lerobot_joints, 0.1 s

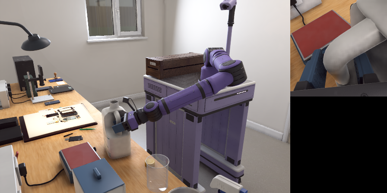R joints 34 88 -67 85 -19 3 -74, 365 -872 167, -47 -80 -38, -86 51 1, 42. Camera 1231 -1251 634, -80 50 -32, 54 84 -2
{"j1.pos": 34.1, "j2.pos": 88.3, "j3.pos": -67.0, "j4.pos": 85.0, "j5.pos": -19.1, "j6.pos": 2.5, "j7.pos": -74.1, "grip.pos": 45}

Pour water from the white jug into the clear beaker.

{"j1.pos": 34.0, "j2.pos": 88.5, "j3.pos": -67.3, "j4.pos": 85.1, "j5.pos": -18.8, "j6.pos": 2.3, "j7.pos": -73.8, "grip.pos": 3}
